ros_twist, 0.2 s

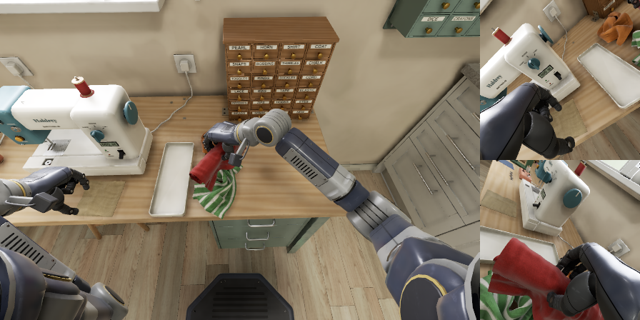R 499 71 377, 9 19 -98, 51 83 21, 37, tips 16 22 124, 21 74 126, 4 74 125, -13 73 121, -27 69 109. L 328 399 419, 0 0 -100, -100 0 0, 32, tips 15 -14 125, 15 -79 126, 6 -43 74, -10 -41 66, -22 -39 59. Base. Head 0 55. Camera 105 1 904, 57 0 -82, 0 -100 0

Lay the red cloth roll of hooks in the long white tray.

right_twist: {linear: {x: 0.000, y: 0.156, z: -0.005}, angular: {x: 0.13, y: -0.10, z: 0.47}}
right_gripper: {position: 0.022}
right_thumb: {thumb_x: 0.000, thumb_y: 0.000, thumb_z: 0.000}
right_index: {index_x: 0.000, index_y: 0.000, index_z: 0.000}
right_middle: {middle_x: 0.000, middle_y: 0.000, middle_z: 0.000}
right_ring: {ring_x: 0.000, ring_y: 0.000, ring_z: 0.000}
right_little: {little_x: 0.000, little_y: 0.000, little_z: 0.000}
left_twist: {linear: {x: 0.000, y: 0.002, z: -0.001}, angular: {x: 0.00, y: 0.00, z: 0.00}}
left_gripper: {position: 0.032}
left_thumb: {thumb_x: 0.000, thumb_y: 0.000, thumb_z: 0.000}
left_index: {index_x: 0.000, index_y: 0.000, index_z: 0.000}
left_middle: {middle_x: 0.000, middle_y: 0.000, middle_z: 0.000}
left_ring: {ring_x: 0.000, ring_y: 0.000, ring_z: 0.000}
left_little: {little_x: 0.000, little_y: 0.000, little_z: 0.000}
cmd_vel: {linear: {x: 0.000, y: 0.000}, angular: {z: 0.00}}
head: {pan: 0.00, tilt: 0.00}
